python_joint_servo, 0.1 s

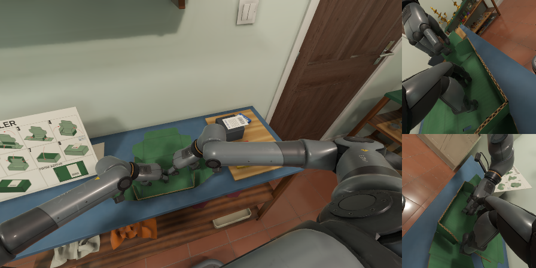R joints 29 63 -56 125 58 -46 -17, 466 -98 868, 16 -5 -99, 22 97 -1, 29, tips 17 15 108, 27 78 109, 6 44 75, -13 40 67. L joints 42 47 -69 104 71 -39 -40, 499 22 800, 19 -4 -98, 5 100 -3, 46, tips 16 -18 123, 27 -83 124, 6 -77 124, -13 -41 62. Torso joints 692. Base. Camera 121 -30 1447, 64 -25 -73, -37 -93 0
right.servo_j([0.510, 1.094, -0.976, 2.182, 1.009, -0.798, -0.295])
right.gripper.move(0.029)
right.move_thumb(0.017, 0.015, 0.108)
right.move_index(0.027, 0.078, 0.109)
right.move_middle(0.006, 0.044, 0.075)
right.move_ring(-0.013, 0.040, 0.067)
left.servo_j([0.738, 0.820, -1.210, 1.813, 1.244, -0.683, -0.692])
left.gripper.move(0.046)
left.move_thumb(0.016, -0.018, 0.123)
left.move_index(0.027, -0.083, 0.124)
left.move_middle(0.006, -0.077, 0.124)
left.move_ring(-0.013, -0.041, 0.062)
torso.move(0.692)
base.move(0.000, 0.000, 0.000)

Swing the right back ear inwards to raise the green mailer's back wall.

right.servo_j([0.651, 1.041, -0.957, 1.940, 1.384, -0.850, -0.535])
right.move_index(0.027, 0.077, 0.109)
right.move_ring(-0.013, 0.040, 0.066)
left.servo_j([0.732, 0.806, -1.219, 1.780, 1.262, -0.674, -0.723])
left.move_thumb(0.017, -0.017, 0.123)
left.move_index(0.027, -0.083, 0.125)
left.move_ring(-0.013, -0.040, 0.062)
